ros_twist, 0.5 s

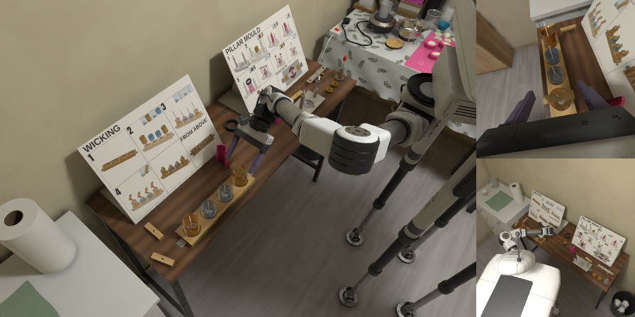R 707 178 123, 26 65 -71, 93 -38 0, 83. Base. Camera 528 782 961, 18 -58 -79, -96 -30 0

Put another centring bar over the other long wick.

twist: {linear: {x: 0.104, y: 0.127, z: 0.045}, angular: {x: 0.03, y: -0.01, z: 0.00}}
gripper: {position: 0.083}
cmd_vel: {linear: {x: 0.000, y: 0.000}, angular: {z: 0.000}}
